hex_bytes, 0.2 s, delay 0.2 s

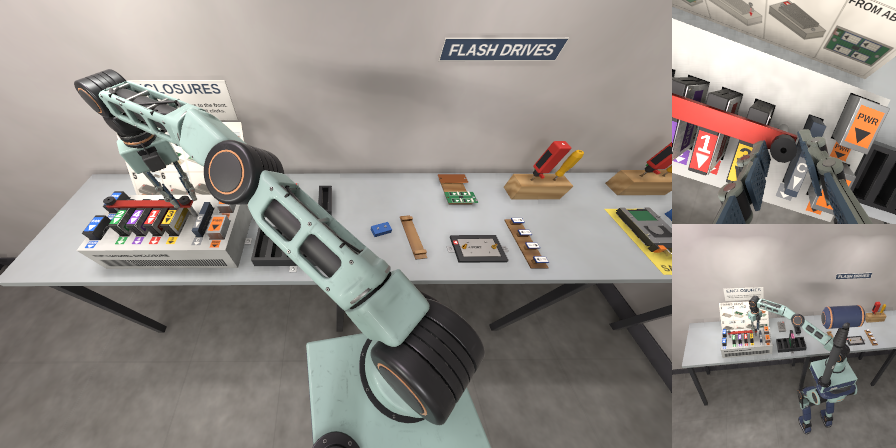R -435 493 475, 0 100 -1, 82 0 58, 35. Base. Head -9 53. Camera 688, 0 79 61, 100 0 0

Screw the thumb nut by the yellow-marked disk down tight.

7FF8087FC7EE806DA8FFF800800800800800
